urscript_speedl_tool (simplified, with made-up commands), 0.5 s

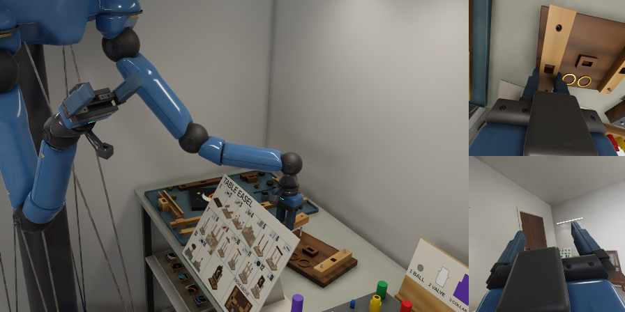R -212 243 857, 62 -59 -51, -64 0 -77, 94. L 196 849 1399, 0 100 0, 67 1 -75, 31. Base. Camera 943, 1 40 92, 100 -3 0

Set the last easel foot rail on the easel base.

right: speedl(in_tool([0.000, 0.000, 0.000, 0.00, 0.00, 0.00]), a=5)
right: rq_move(0)
left: speedl(in_tool([-0.004, 0.009, 0.019, 0.00, 0.00, -0.04]), a=5)
left: rq_move(255)
set_base([0.000, 0.000, 0.000])
